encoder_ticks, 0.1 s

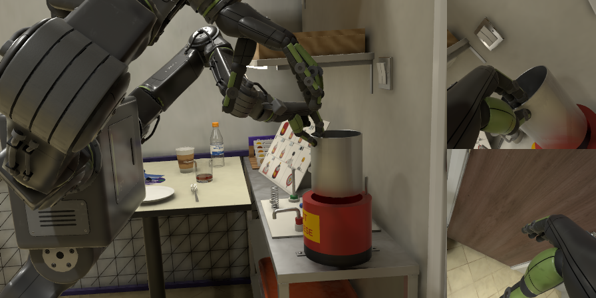R joints 127 55 -75 116 -83 104 -118, 379 -211 440, 0 0 -100, 100 0 0, 96, tips 15 -12 123, 21 106 124, 4 106 125, -13 107 122, -28 104 102. L joints -45 145 52 128 52 -93 120, 497 222 303, 43 26 -86, -74 -44 -51, 0, tips 15 -42 123, 23 -55 125, 6 -55 126, -10 -42 56, -22 -42 51. Torso joints 357. Base. Camera 356 -836 501, -7 98 -19, 100 6 -6
3498,2670,1193,3367,1104,3227,707,96,15,-12,123,21,106,124,4,106,125,-13,107,122,-28,104,102,1531,3696,2638,3508,2638,990,3418,0,15,-42,123,23,-55,125,6,-55,126,-10,-42,56,-22,-42,51,357,0,0,2048

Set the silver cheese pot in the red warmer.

3498,2671,1193,3367,1104,3227,707,96,15,-12,123,21,106,124,4,106,125,-13,107,122,-28,104,102,1520,3701,2625,3514,2619,983,3431,0,21,-83,96,18,-31,113,4,-31,110,-10,-43,55,-21,-41,51,357,0,0,2048
